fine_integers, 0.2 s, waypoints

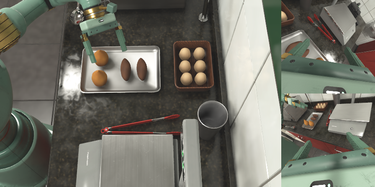R 388 -62 283, 18 85 -50, 97 -24 -6, 110. L 314 461 205, 74 -33 -59, -16 -93 32, 110. Camera 868 121 1234, -33 27 -90, 70 71 -4
38750,-6152,28296,-18111,-13628,-9941,11000,31387,46081,20512,25132,-69,11734,11000

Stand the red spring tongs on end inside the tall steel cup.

38753,-6159,28301,-18103,-13628,-9944,11000,34164,45075,19053,26291,1556,11371,11000
